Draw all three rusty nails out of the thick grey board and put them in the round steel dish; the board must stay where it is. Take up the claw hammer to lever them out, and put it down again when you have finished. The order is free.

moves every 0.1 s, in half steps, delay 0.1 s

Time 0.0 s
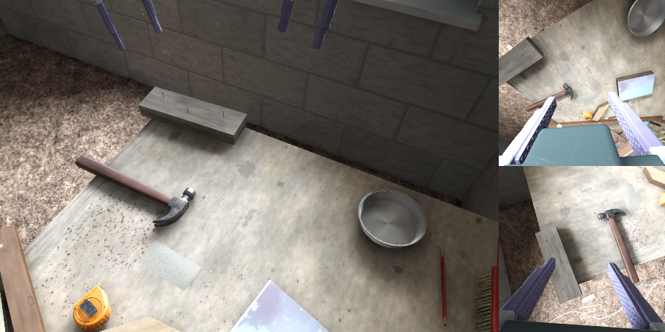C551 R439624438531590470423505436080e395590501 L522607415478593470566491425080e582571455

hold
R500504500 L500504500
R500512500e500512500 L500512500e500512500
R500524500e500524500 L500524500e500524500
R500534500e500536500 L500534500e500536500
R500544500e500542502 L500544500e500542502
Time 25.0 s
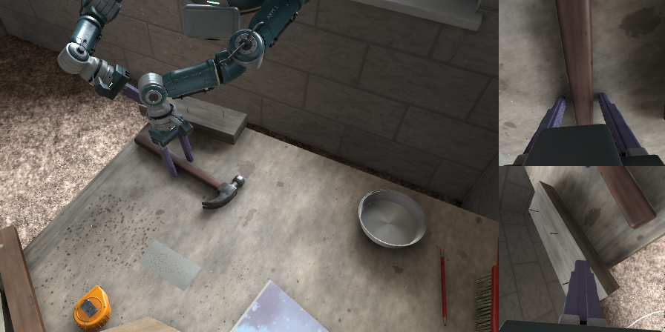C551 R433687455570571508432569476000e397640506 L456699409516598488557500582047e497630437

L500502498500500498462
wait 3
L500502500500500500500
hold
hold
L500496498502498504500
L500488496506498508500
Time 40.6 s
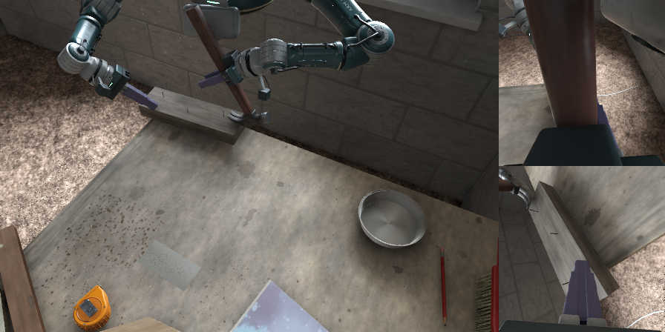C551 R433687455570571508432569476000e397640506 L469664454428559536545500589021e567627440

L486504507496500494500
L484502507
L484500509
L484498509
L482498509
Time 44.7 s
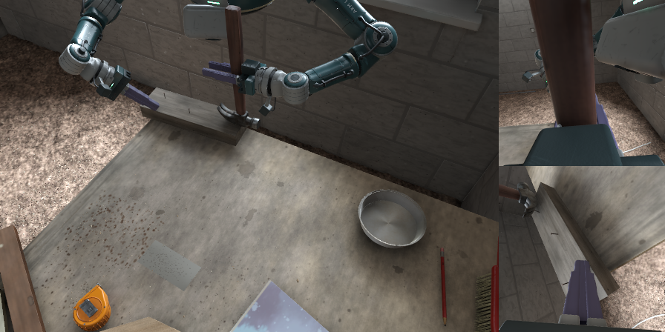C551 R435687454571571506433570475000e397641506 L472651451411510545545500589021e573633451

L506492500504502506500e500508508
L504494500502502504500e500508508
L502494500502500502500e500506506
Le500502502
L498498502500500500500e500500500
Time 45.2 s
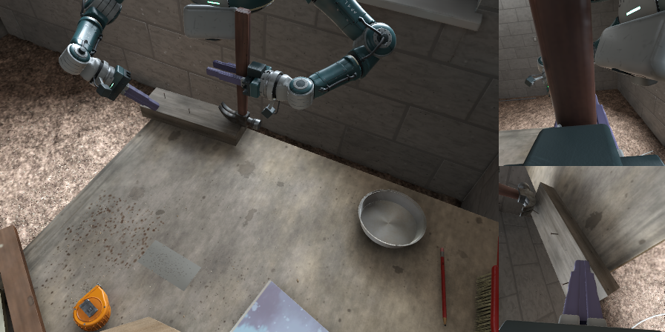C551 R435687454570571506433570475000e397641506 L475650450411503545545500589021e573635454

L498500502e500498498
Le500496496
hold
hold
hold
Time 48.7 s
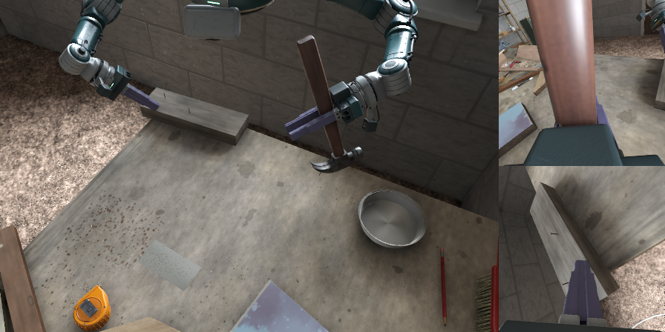C551 R435687454570571506432570475000e397641506 L521648389413539469476522595021e584622463

L572514413497470486500e495476470
L572514411497470486500
L570516415497472486500
L557522431499476486500e486484465
L543528446501480488500
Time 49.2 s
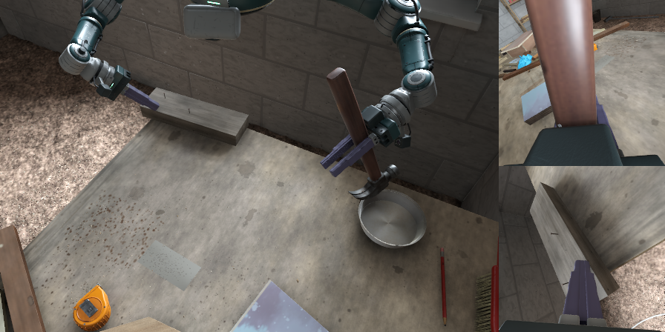C551 R435687454570571506432570475000e397641506 L539651367427544448456529585021e582617455

L534534458500484490500
L528540467501488488500
L517542477502490490500
L505536488502494492500
R488520507 L498528496
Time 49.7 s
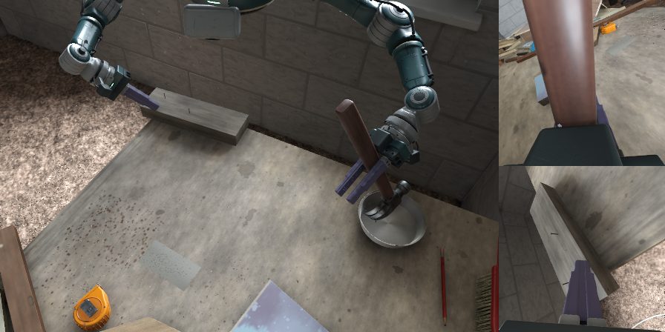C551 R435687454570571506432570475000e397641506 L546660358436548440449531580021e577620449

hold
hold
L502500502504500494500
hold
hold
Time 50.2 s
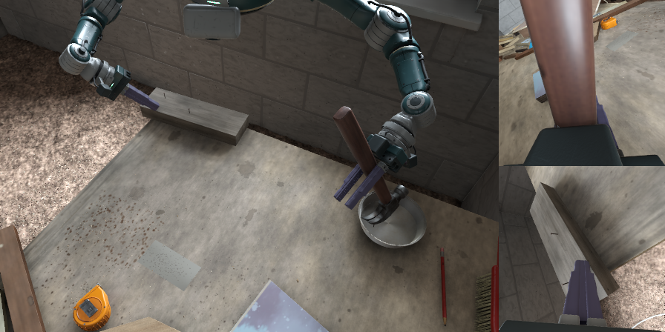C551 R435687454570571506432569475000e397641506 L546663358437550440449532580021e576622448

L502506500504500494500
L504512500506498492500
L510518500506496490500
L512522503506496490500
L514528505506498490500
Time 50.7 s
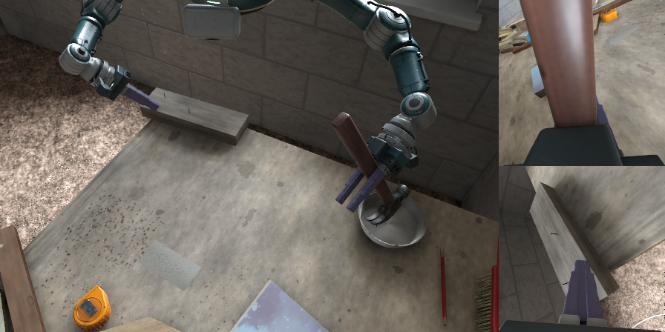C551 R435687454570571506432569475000e397641506 L547666357440554441449531580021e576621447

L516530505507498488500
L514530503509496486500
L510530500511494482500
L506532498513494479500
L506532496515492475500
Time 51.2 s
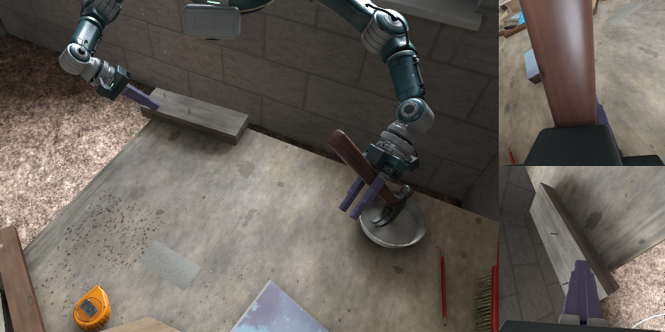C551 R435687454570571506432569475000e397641506 L550674358448564443449530580021e574623446

L506534496517490473500
L508536496517490471500
L512538499519490471500
L518538501519488471500
L522534505517490473500
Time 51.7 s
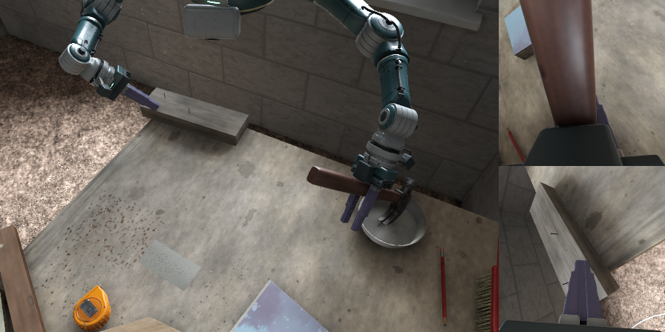C551 R435687454570571507432569475000e397641506 L553682356469581450449530581021e570622441

L524528509513492477500
L522514511509494484500
L518502511506496490500
L514486511502500498500
L504468510498504506500
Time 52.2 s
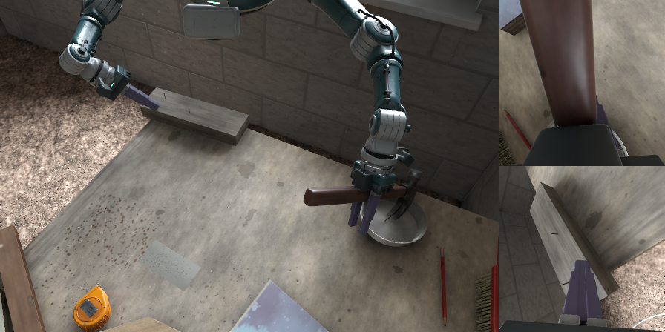C551 R435687454570571507432570475000e397641506 L559687357487589457449531580021e567622438

L496452508493506514500
L490440508489508520500
L486430507487510523500
L484428507485512525500
L484434505485512521500
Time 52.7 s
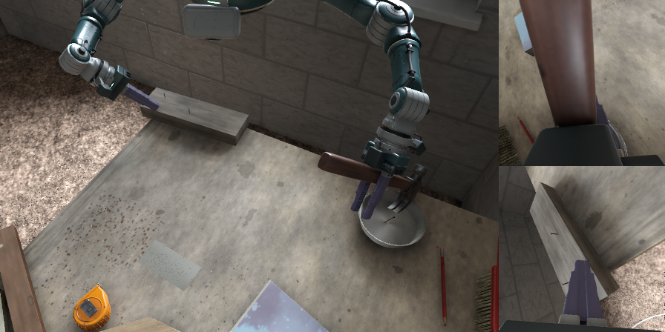C551 R435687454570571506432569475000e397641505 L557672359468580449448530580021e575616444

L488444505489510518500
L490458506493508514500
L494472506496504508500
L498484506
hold
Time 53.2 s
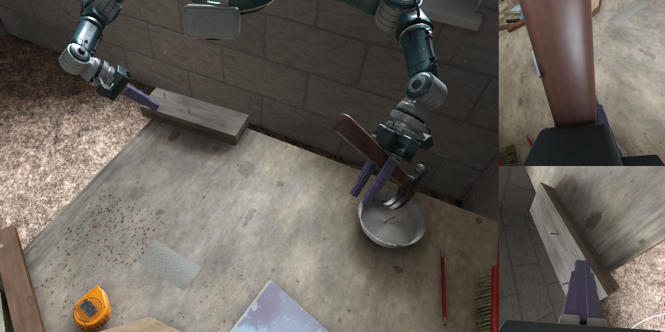C551 R435687454570571506432569475000e397641505 L554661359453568444448530580021e578609447

L500500504
hold
hold
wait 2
L500500506
L498500508
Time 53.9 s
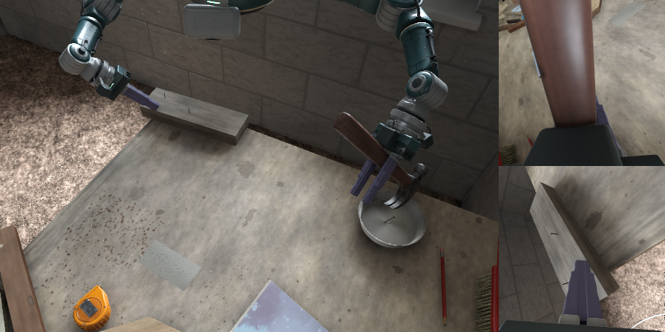C551 R435687454570571506432569475000e397641506 L554661359453568444449530580021e579609447

L500502508
hold
hold
hold
L493494512500504498500
L485488519500506502500
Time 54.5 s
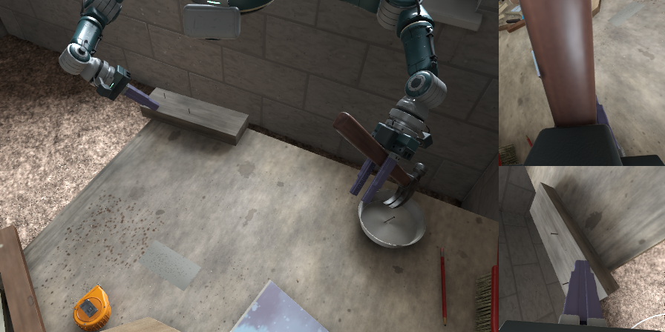C551 R435687454570571506432569475000e397641506 L554661360453568444449530580021e579608447

L470484533500512506500
L458480546498516510500
L454482552500516510500
L453486554502516510500
L447486556500518510500
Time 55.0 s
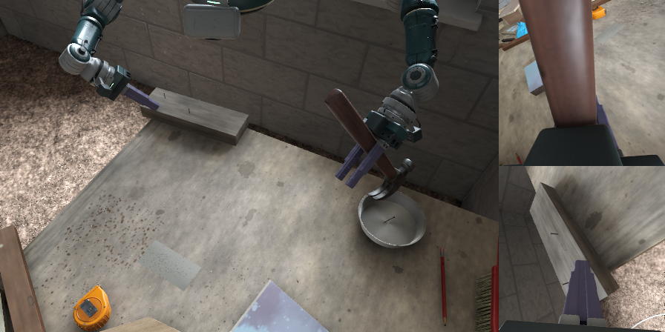C551 R435687454570571506432569475000e397641505 L545657368441561447454529584021e581599451

L435482563499520512500
L423482575503524516500
L414484582505526516500
L412484582505528514500
Re500502506 L412486582505528512500e509524518
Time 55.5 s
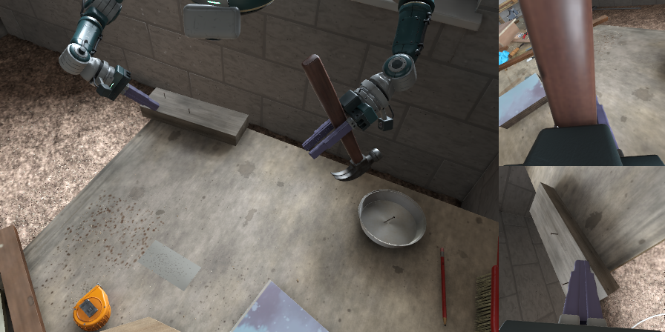C551 R435687454570571506432569475000e397641505 L527653385424552460468524592021e584599458

L412488582506526510500e507530512
L406490586506528506500e502518502
L408494584508526504500e496506490
L412498580508526500500e491504478
L412500578508526496500e487508467
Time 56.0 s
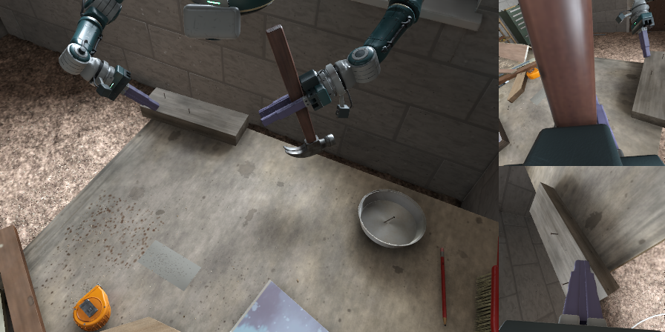C551 R435687454570571506432569475000e397641506 L503650407412545482488516598021e585603460

L412502576506524494500e482510461
L415504574506522492500
L413506574507522488500
L413510574505522486500
L415510572505522484500
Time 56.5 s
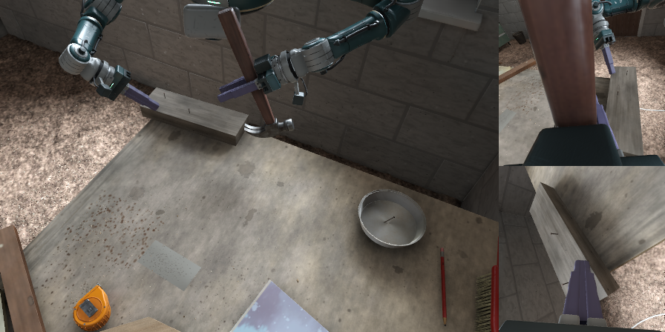C551 R435687454570571506432569475000e397641506 L480651427413549505511509599021e579607448

L417510570505520482500
L419512568503520482500e413532430
L419516570501520480500
L427520565501518480500
L435522555499514482500
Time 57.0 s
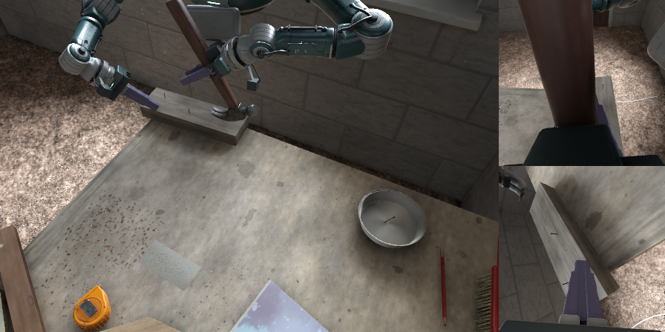C551 R435687454570571506432569475000e397641506 L459654444422558522530503595021e558615429

L452530542499510484500
L469534529497508486500
L483536515497504488500
L492534506496500490500
L496528502
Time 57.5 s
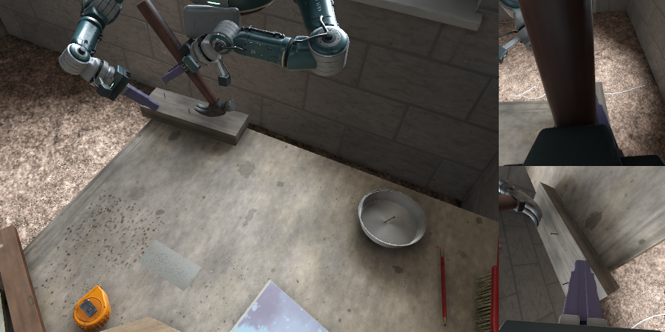C551 R435687454570571506432569475000e397641506 L445663456433568530540499591021e539620424

L498518500498500494500
L500508500498500494500
hold
hold
L498498502496500496500
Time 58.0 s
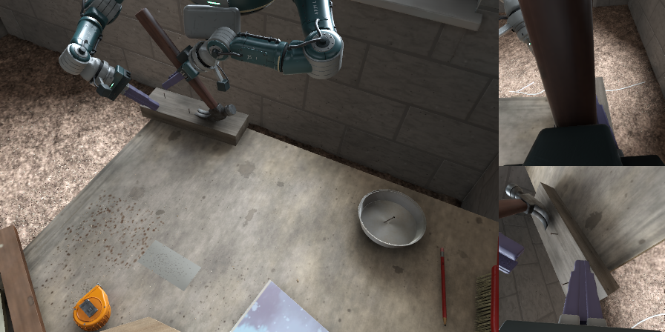C551 R435687454570571506432569475000e397641506 L445668457435570530540499592021e537622424

hold
hold
L496500502496500496500
L492504502494500494500
L488504503494500494500
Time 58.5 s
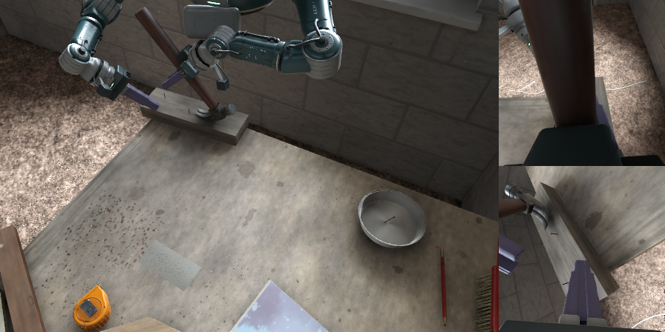C551 R435687454570571506432569475000e397641506 L444668457435571528540500592021e536622424

L486504507494500494500
L484502509
L480500509
L480500509
L477498511
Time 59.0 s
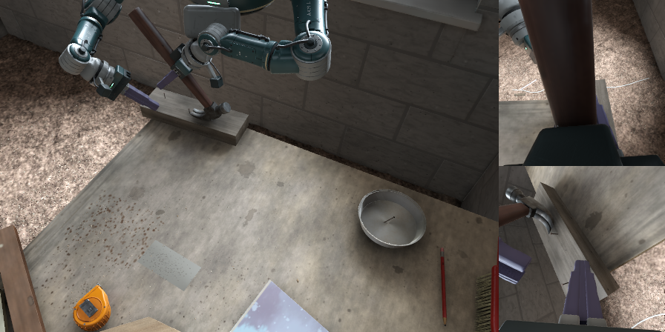C551 R435687454570571506432569475000e397641506 L440669458437573527540502592021e530623424

L477498511
L477498511
L475498511
L477498511
L482498507
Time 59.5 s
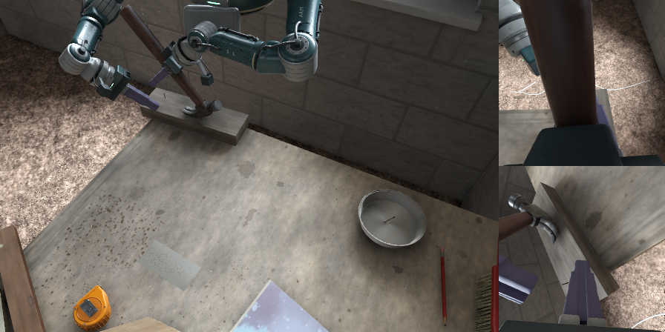C551 R435687454570571506432569475000e397641506 L434669461437573527540502592021e524624424

L488498505
hold
hold
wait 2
L498496500
L496496500
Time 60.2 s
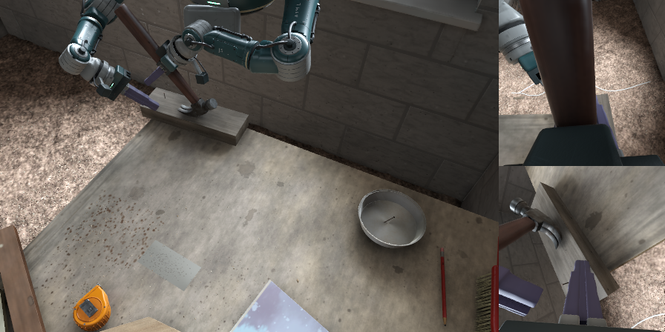C551 R435687454570571506432569475000e397641506 L432669462437573526540501592021e521625425

hold
L496496500
hold
L498496500
L500494500498502500500
L502490498500502504500
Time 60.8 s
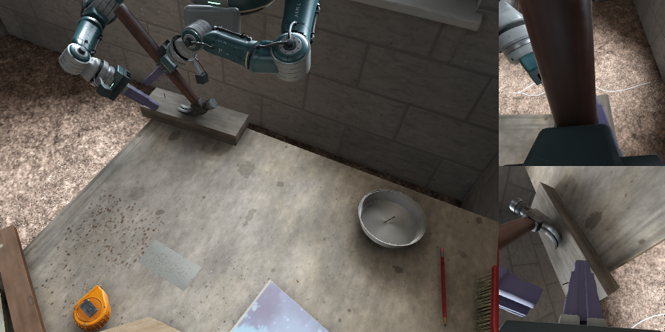C551 R435687454570571506432569475000e397641506 L432669462436572527540501592021e521625425

L506486496504502508500
L510480494505502514500
L514478493507502518500
L516478493507502520500e554500500
L516480495507502518500e548498502
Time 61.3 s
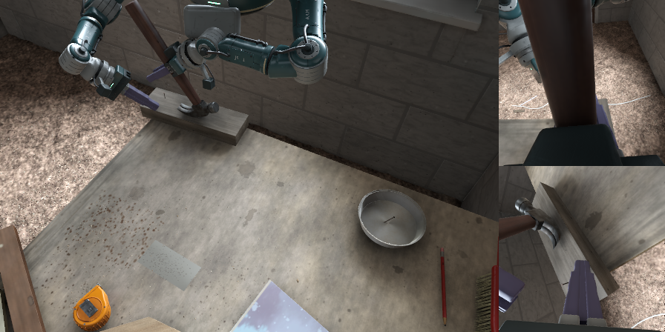C551 R434687454570571506432569475000e397641506 L435665461427560532540500592021e530626425

L512482495505502514500e538496502
L510486496504500510500e528496501
L508488496504500508500e524496501
L508490496502502506500e520494501
L508490496502502506500e518492501
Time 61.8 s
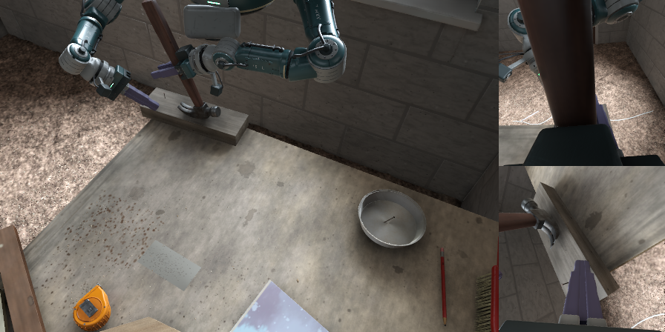C551 R434687454570571506432569475000e397641506 L438661459419548535540501592021e540627426

L508490496502500506500e520492501
L512488497502500508500e522494503
L514486495504500510500e526496505
L512488493504498510500e526498505
L514488491504498510500e526504509
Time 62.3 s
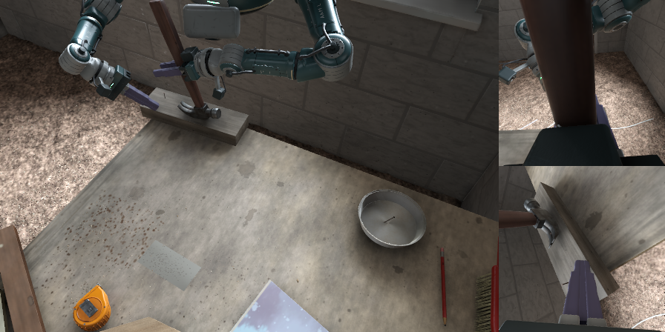C551 R434687454570571506432569475000e397641505 L440659459416539538541501591021e544626427

L518488491504498510500e529508513
L518488491504500510500e529512515
L518488491504500508500e529516517
R488522507 L518490491504498508500e529518519
L518490491504500510500e529520521
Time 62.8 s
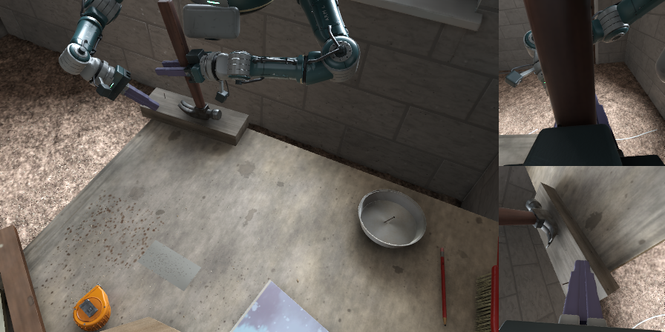C551 R435687454571571506433570475000e397641505 L442656458413530538540501591021e549629430

L518490491504500510500e525518521
L516492493502500508500e523518521
L514492493502500508500e521520523
L514492493504500510500e519518521
L518490491504500510500e521514521
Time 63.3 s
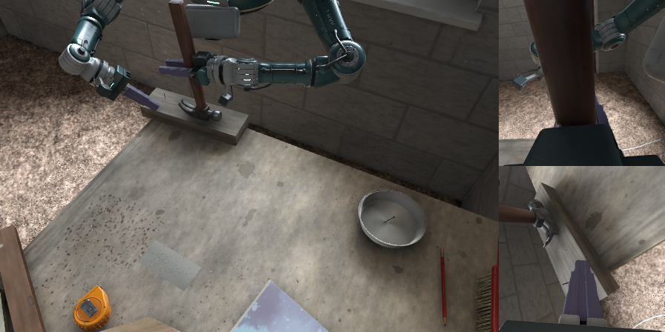C551 R435687454571570506433570475000e397641505 L444654456411521539540501591021e553635435

L518492491504500510500e519514521
L516492493504500510500e517514521
L518492491504498510500e517512521
L518492491504498510500e515512521
L516492493504500508500e513510519
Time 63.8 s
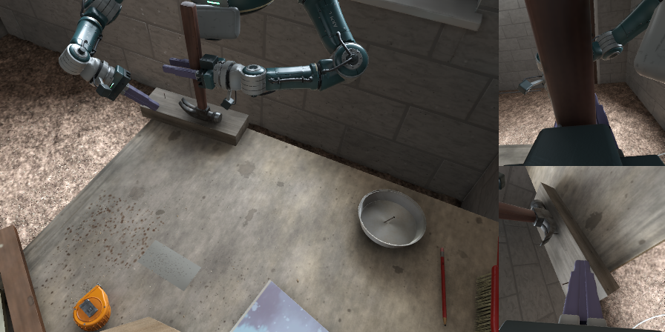C551 R435687454571570506433570475000e397641505 L448652454409510539540501592021e556639440

L508494500504502506500e507508512
L504496502502500506500e504508510
L502500502502500504500e502506506
R488520507 Le500504504
Le498504504
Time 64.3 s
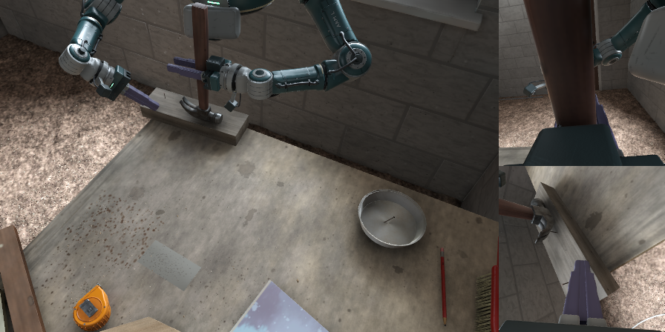C551 R435687454571571506433570475000e397641505 L450650453408505539540501592021e559641443

Le498504502
Le498504502
Le498504502
Le498504502
L498498504e500502500
L498492504500500500500e500494496
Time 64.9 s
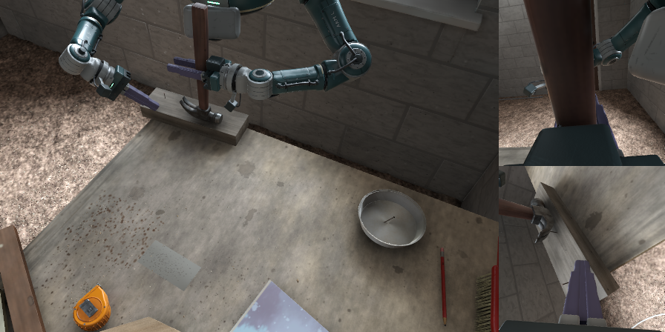C551 R435687454570571507432570475000e397641505 L450650453408505539540501592021e559641443

L494484506500500494500e499482484
L488480505497502486500e495466468
L488478503493500482500e496452460
L494478496489496479500e500438458
L507482484489492479500e512430466
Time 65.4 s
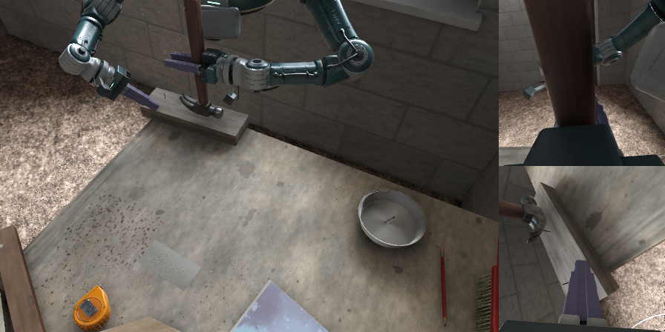C551 R435687454570571506432569475000e397641505 L449646454409513539540500592021e558635438

L525490469489490483500e529438487
L544496456491486486500e550448510
L561502441490480490500e561454531
L571506431490478492500e568454543
L577508427490478494500e562448547
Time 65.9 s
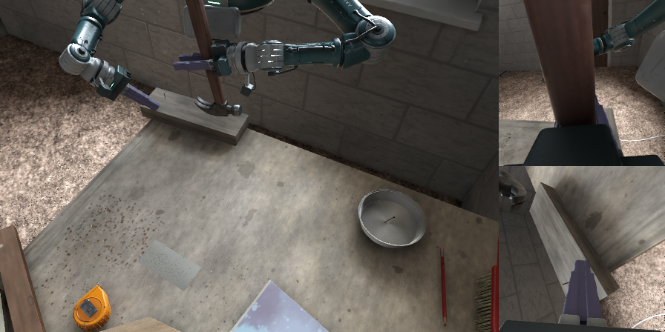C551 R435687454570571506432569475000e397641505 L458644444408529526528504596021e567620437

L579508426490478494500
L580508424490476492500
L575510427490478490500
L565508441492482492500
L554506448494484494500
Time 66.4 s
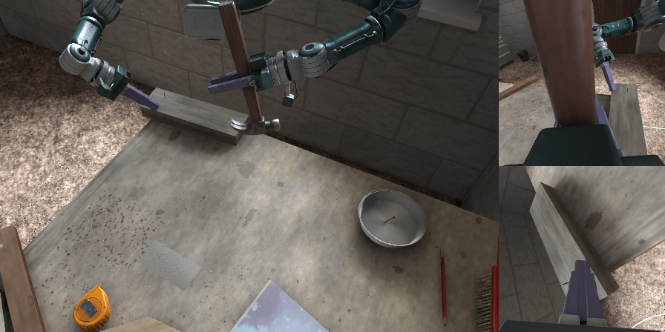C551 R435687454570571506432569475000e397641505 L478646425407535504508510599021e580606449

L554506450494484494500
L565508441492482492500
L575508429492478490500
L579506426496476490500
L580506424496474490500
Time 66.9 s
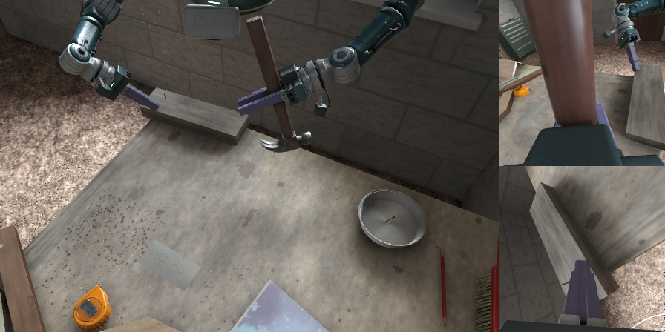C551 R435687454570571506432569475000e397641505 L496648409409540486492517598021e583601455

L580506424494474490500
L579508426494476490500
Re500502506 L582508424496476490500e502514502
L580506424496474490500
L582510424497476486500
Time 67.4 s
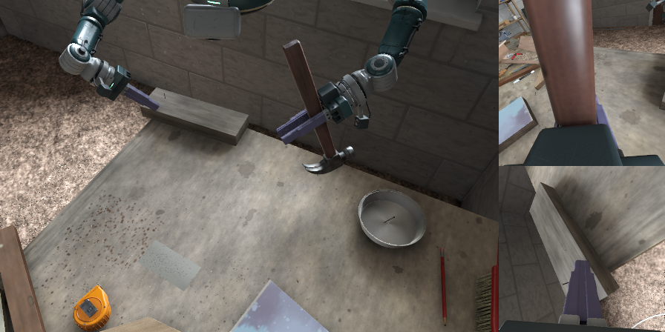C551 R435687454570571506432569475000e397641505 L518650388418545465472522594021e584602458

L581512426497476486500
L581512426497476486500
L577516429499478486500
L567526437499480488500
L552536448499482488500
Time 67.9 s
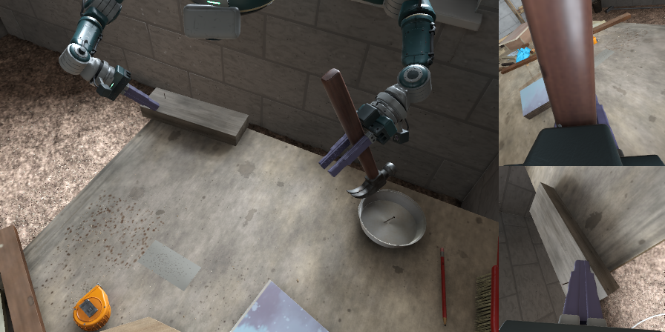C551 R435687454570571506432569475000e397641505 L539652368431550448456528585021e582605452

L534544461501486488500
L519546475502492490500
L507538488504494494500
L498526496504494498500
L496512498
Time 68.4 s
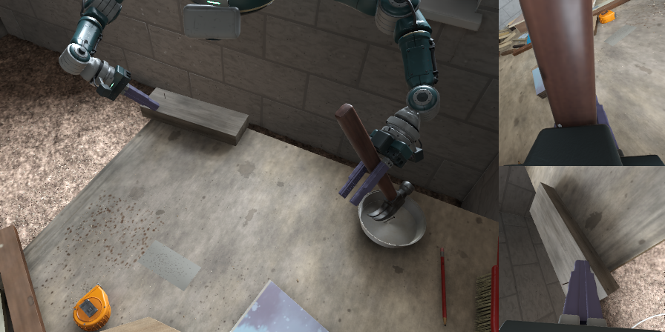C551 R435687454570571506432569475000e397641505 L548663359440554441450532581021e577609445

hold
hold
L498498502502500498500
hold
hold
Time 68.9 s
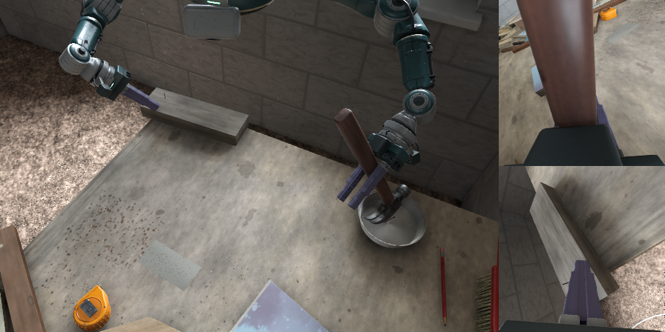C551 R435687454570571506432569475000e397641505 L547664358441555441449531580021e577610445

L498500500500500500500
L500496498500498502500
L506492498498494506500
L512488495493492512500
L516486493489490516500
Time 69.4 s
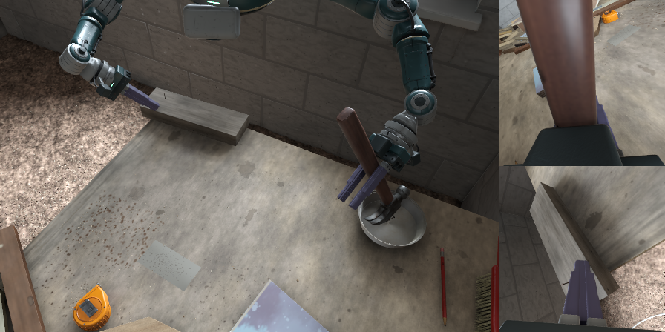C551 R435687454570571506432569475000e397641505 L548663358440552439447531579021e577612445

L524482491485488517500
L528488495485488517500
L524496499487492515500
L514506501492498508500
L508514502
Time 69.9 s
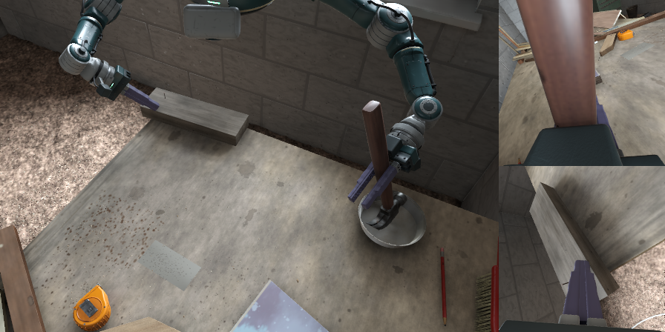C551 R435687454570571506432569475000e397641505 L553661357437534430436530571021e577622450

L504516502504498494500e498514502
L504518502508496490500e502510504
L504520504508496490500e504502502
L502520504508496492500e504498498
L500516504e502500496
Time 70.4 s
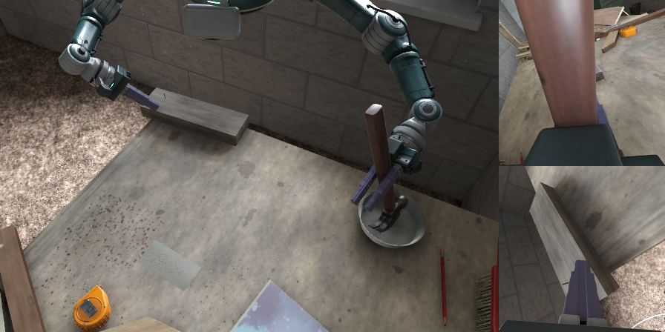C551 R435687454570571507432569475000e397640505 L555664356440536429436531570021e576625450

Le500502496
hold
hold
L494504502504500496500
L494508500506498492500
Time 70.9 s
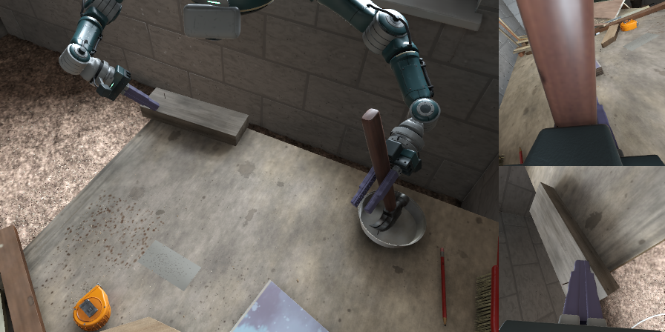C551 R435687454570571506432569475000e397640505 L555666357441539429436531570021e576625450

L494516496511494486500
L496524494517492481500
L496532494521490477500
L498538492523488475500
L502540492525488473500
